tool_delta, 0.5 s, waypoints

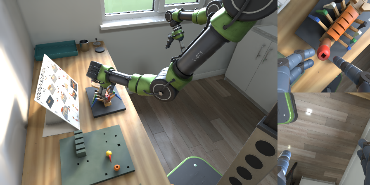R 279 644 1203, 0 100 0, -63 0 77, 126, tips 0 -75 146, 12 74 147, -12 74 147. L -152 707 790, -6 99 13, 55 -8 83, 35, tips 0 27 145, 12 -25 146, -12 -26 146. Base. Camera 851, 2 66 75, 100 -3 0

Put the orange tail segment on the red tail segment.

R500500500500500500500 L441438482506506590501t500500500i500500500m500500501 B500500500
